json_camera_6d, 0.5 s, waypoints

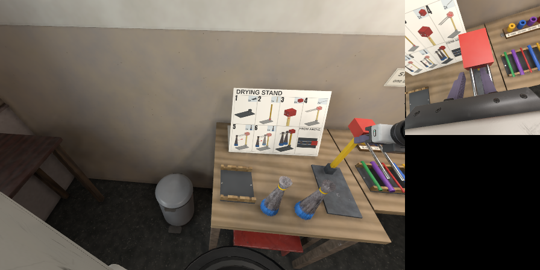R 527 19 581, 9 17 98, 99 10 -10, 34. Base. Camera 685, 0 -70 -71
{"arm": {"position": [0.527, 0.019, 0.581], "rotation": [0.119, -0.980, 0.160, 0.989, 0.104, -0.104], "gripper": 0.034}, "base": [0.000, 0.000, 0.000]}

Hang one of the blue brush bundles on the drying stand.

{"arm": {"position": [0.497, 0.012, 0.518], "rotation": [0.111, -0.981, 0.160, 0.990, 0.094, -0.108], "gripper": 0.034}, "base": [0.000, 0.000, 0.000]}
